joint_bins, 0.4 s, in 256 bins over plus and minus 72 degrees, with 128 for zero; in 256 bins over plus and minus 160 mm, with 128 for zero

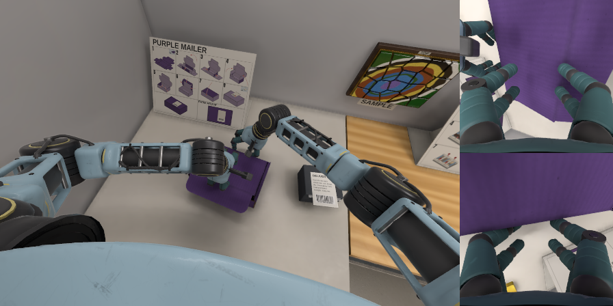R joints 53 3 -71 54 64 -61 -37, 523 64 882, 6 37 -93, 15 92 38, 36, tips 18 -26 131, 19 26 131, -19 26 131, -19 -26 131. L joints 41 42 -76 127 29 -86 69, 385 94 953, 36 -6 -93, -92 15 -37, 53, tips 19 36 131, 19 -33 131, -19 -33 131, -19 36 132. Torso joints 830. Base. Head 13 59. Camera 119 17 1515, 50 12 -86, 23 -97 0

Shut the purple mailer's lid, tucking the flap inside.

128 128 128 128 128 128 128 83 129 128 128 128 128 128 128 128 128 128 128 128 121 131 122 129 111 136 133 82 128 125 127 128 135 127 128 135 127 128 124 127 128 128 128 128 128 128
